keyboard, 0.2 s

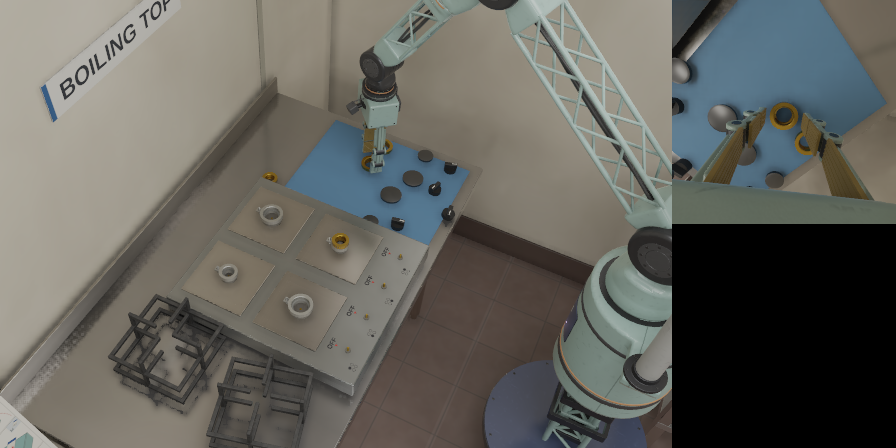R 154 1507 1480, 0 100 0, -23 0 97, 72. Camera 2376, 3 78 63, 100 -3 0

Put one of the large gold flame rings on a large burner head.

> f9 x25
